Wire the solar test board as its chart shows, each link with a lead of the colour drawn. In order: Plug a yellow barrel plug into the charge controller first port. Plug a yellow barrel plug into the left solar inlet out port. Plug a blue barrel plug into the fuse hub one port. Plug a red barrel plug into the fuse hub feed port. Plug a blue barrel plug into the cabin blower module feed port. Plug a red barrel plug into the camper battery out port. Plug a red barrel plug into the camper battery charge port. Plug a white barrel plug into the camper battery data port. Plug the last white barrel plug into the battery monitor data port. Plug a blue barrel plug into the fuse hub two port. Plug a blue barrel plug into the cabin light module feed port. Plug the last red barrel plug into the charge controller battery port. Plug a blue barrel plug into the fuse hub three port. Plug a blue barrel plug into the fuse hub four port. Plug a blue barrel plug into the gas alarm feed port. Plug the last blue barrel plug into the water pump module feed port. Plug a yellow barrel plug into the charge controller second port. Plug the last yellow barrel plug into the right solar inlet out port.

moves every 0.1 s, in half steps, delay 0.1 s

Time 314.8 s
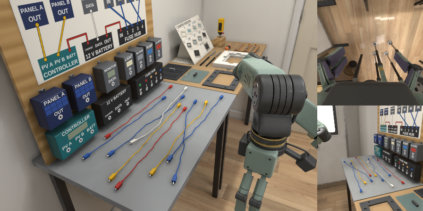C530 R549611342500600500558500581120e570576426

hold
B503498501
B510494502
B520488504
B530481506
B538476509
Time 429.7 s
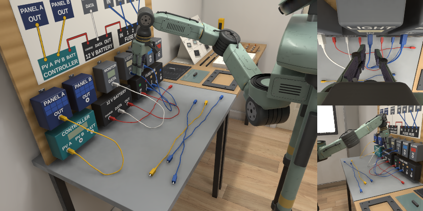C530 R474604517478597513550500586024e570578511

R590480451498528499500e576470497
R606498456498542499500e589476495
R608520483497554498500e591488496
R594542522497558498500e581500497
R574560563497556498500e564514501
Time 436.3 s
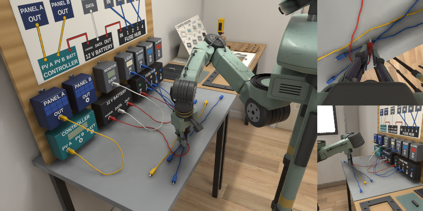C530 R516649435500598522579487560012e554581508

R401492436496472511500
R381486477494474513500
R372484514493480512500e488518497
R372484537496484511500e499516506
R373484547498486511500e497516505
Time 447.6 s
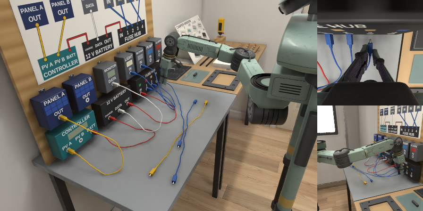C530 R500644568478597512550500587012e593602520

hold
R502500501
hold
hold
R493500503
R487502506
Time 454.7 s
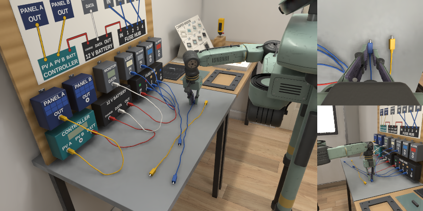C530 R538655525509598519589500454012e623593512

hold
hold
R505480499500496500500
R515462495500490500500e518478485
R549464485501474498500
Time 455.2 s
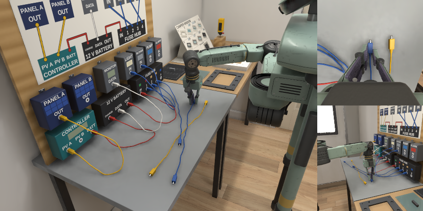C530 R539654525509598520590500455012e623593511

R582478477501456498500
R594492487500446500500
R592498506500442500500e610532426
R579502536501442498500e587536433
R558500563501444498500
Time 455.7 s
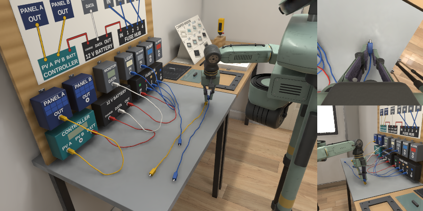C530 R558649522500597523600501494012e648595497

R513494583501444498500
R468490593501444498500
R426486588503448499500e432502562
R404484582504454500500e418494567
R394482579504456500500e406494567
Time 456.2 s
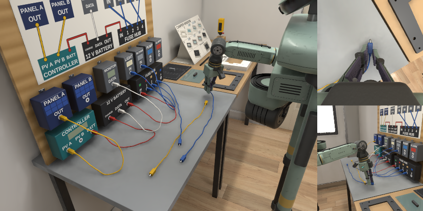C530 R558647543489597520590501544012e647603499

R394482576503458502500e400496561
R391484577503458502500e394498555
R396486575503462502500e396498545
R402492569503468502500e396500538
R409498562503474502500e398502530
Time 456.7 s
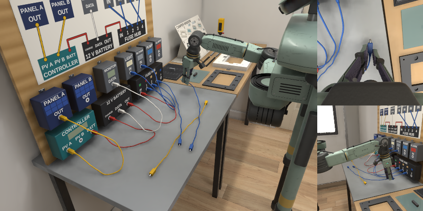C530 R530642565482597515566501575012e620602515

R414504553504478500500e403502521
R424508545504484500500e412504515
R443508533503490502500e431500510
R462506521502494501500e453500504
R479502511
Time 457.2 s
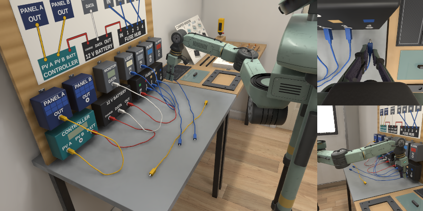C530 R510644579479597512551500586012e595602520

hold
hold
hold
R490500501
R485500502
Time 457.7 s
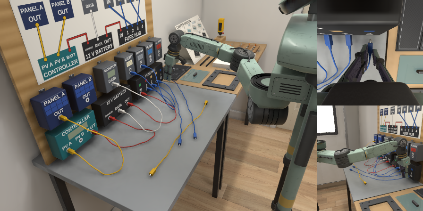C530 R507644580478597513550500587012e592603520

R482500506
R486498508
R486498508
R483500509
R483500509
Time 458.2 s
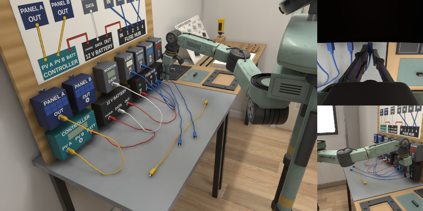C530 R504644581479597512550500587012e587602520

R483502509
R486502508
R491502504
R496500500
R501500498
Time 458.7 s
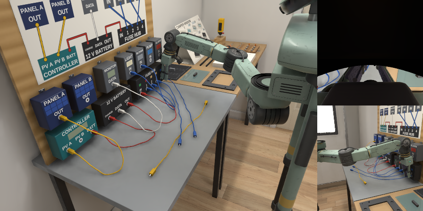C530 R502644582480597512550500587012e584602520

R502500497
hold
hold
R501500498500498500512
hold
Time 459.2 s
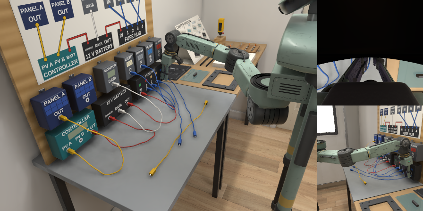C530 R502644582478597513550500587012e586603520

hold
hold
R503498499
R517488491
R532476482500498500500
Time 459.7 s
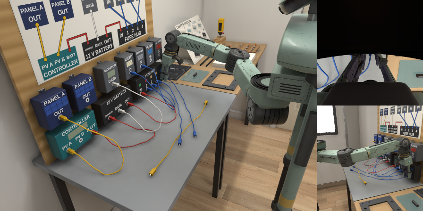C530 R503644582478597513549500587024e587603520

R546468470500494500500e559482496
R556466457498490499500e573480491
R565476432498474499500e589496488
R574488404498456499500e604512483
R574498388498446499500e602520478
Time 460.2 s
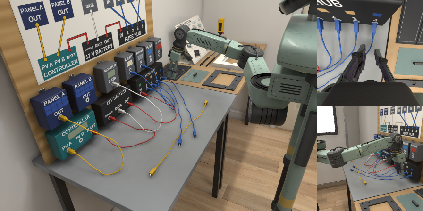C530 R515637571477597511540499592024e604600519

R569500378497442498500e594520472
R548502370497440498500e567522477
R523504365497438498500e545520483
R497504365497440498500e515514495
R480504362498440496500e490510505
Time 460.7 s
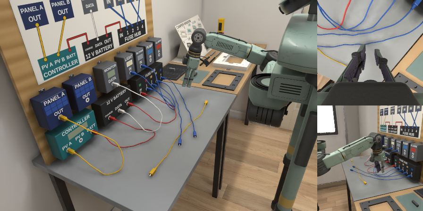C530 R530636542475597500494498600024e627605512

R473504362498442496500e477508512
R473506362497442498500e463506515
R473504362497442498500e454504519
R474504361498440499500e443506522
R473504362498440499500e430504523
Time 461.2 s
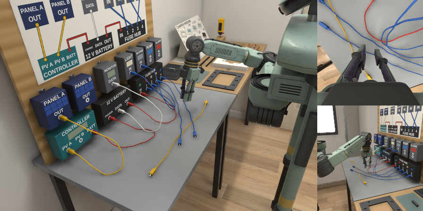C530 R525638505481597488444499583024e621607515

R471504361498442499500e414496523
R471504361498442499500e402488520
R476506366498444499500e391490514
R479516380498448499500e393496508
R482526405498458499500
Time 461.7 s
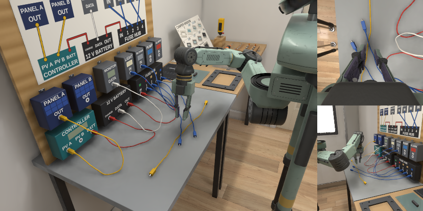C530 R517639464492598481407500537024e597604520

R488534442497472501500
R495536478497488501500
R499522497
hold
hold
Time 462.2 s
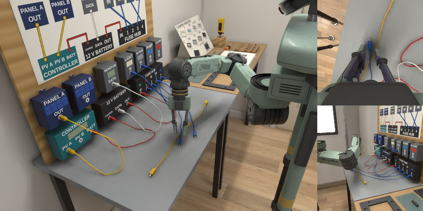C530 R514646451497598479401500516024e584608521

R500514500
R501528498500498500500
R499532497
R499530497e503512502
R501528498e506508501
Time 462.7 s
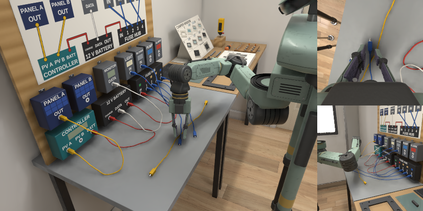C530 R514651451497598478401500515024e584611521

R502522501
R500510500
hold
R500504500500500500476
hold
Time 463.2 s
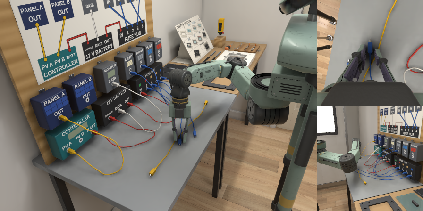C530 R515655451497598479401500515024e585612521

hold
hold
hold
hold
hold
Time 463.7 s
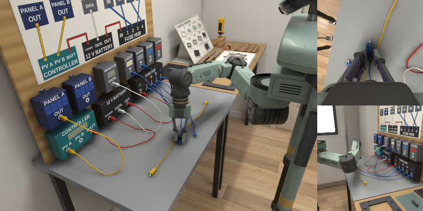C530 R514655451496598478401499515013e585612521

hold
hold
hold
R502482501
R503458507501504498500
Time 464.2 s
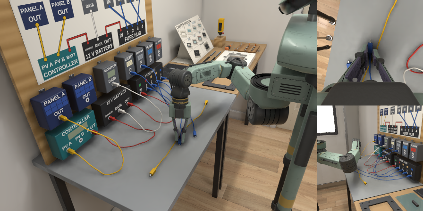C530 R514655451496598478401500515012e585612521

R505438534500518500500
R508432563497532501500e562470498
R512442596497544501500e587476494
R514454616498552499500e594488491
R515460623497556501500e588490485
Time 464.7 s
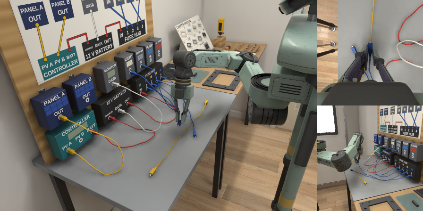C530 R517640467490597479409500541012e597606520

R515460626499558502500e579484482
R516462624500556500500e564484483
R515462626500558500500e553480483
R513462622501556503500e541474483
R515460626501556503500e533474485
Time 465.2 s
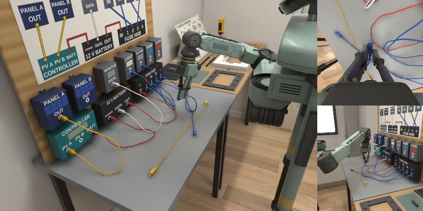C530 R521629500480597485442501582012e616603516

R515460626501558503500e522474487
R515460626502558501500e513470489
R515460626502558501500e505468491
R515462623501556503500e497466493
R515462626502556504500e488466497
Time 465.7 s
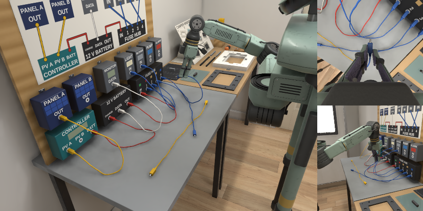C530 R525618534473596497492501600012e622595513

R513462625503556502500e477466500
R499464621503554502500e460464504
R481470610503548502500e441466509
R455480590504536500500e422474514
R434490570504524500500e410482514
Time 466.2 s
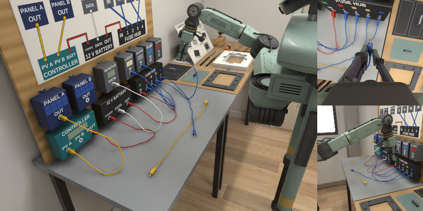C530 R526609563473596509535502593012e613586513

R421496553504516500500e404488512
R421498541503510502500e410492506
R441500528502506501500
R459502517503504499500
R477502507
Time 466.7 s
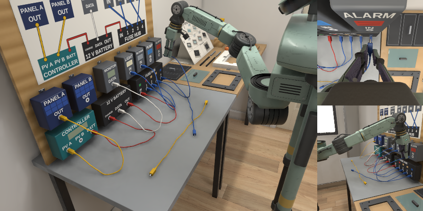C530 R509608578474596513549501587012e589583516

hold
R498500499
hold
R497500501
R493500503495498492500
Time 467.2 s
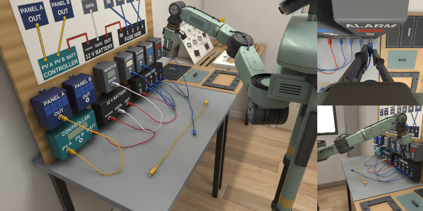C530 R506608579475596515550500587012e586583516

R492500505493496489500
R491500504496498491500
R492498505
R490498505
R487500506500500500500
